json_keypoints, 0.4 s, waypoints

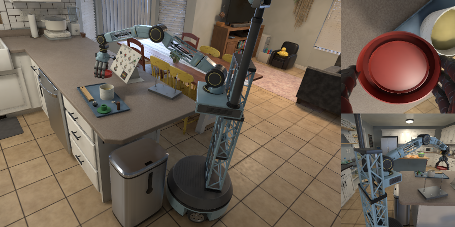R 964 -199 170, 8 0 -100, -2 100 0, 143, tips 0 -84 177, 30 79 178, 0 83 177, -30 77 179. Base. Camera 248 1515 923, 6 -85 -52, -99 -13 10
{"arm": {"points": [953.9, -199.6, 290.0, 965.2, -280.9, 170.3, 962.6, -117.5, 170.6], "thumb": [0.0, -83.5, 176.6], "index": [30.3, 78.5, 178.4], "middle": [0.0, 83.2, 177.5], "ring": [-30.3, 77.0, 179.0]}, "base": [0.0, 0.0, 0.000]}

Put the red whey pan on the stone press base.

{"arm": {"points": [821.4, -230.9, 342.8, 828.8, -304.9, 222.9, 832.4, -156.5, 223.4], "thumb": [0.0, -62.3, 180.7], "index": [30.3, 67.7, 180.4], "middle": [0.0, 67.1, 180.6], "ring": [-30.3, 67.2, 180.9]}}
